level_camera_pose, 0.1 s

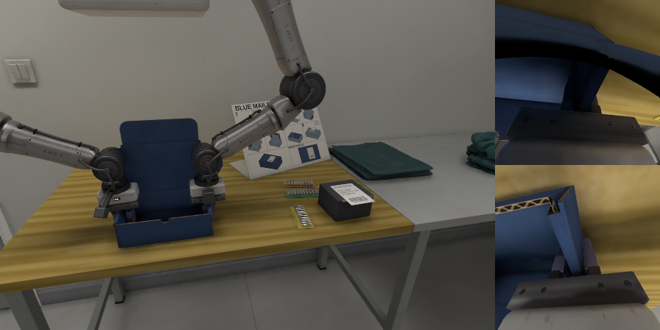R -342 447 642, 4 100 2, -97 4 -22, 20. L -117 454 692, 0 100 0, 98 0 22, 9. Base. Camera 480, 0 40 92, 100 1 0
R415612411504600502403504478020 L471613423500600500598500522009 B500500500

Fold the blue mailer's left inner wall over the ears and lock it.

R413612410500600500402500478011 L471616423501600500598499522007
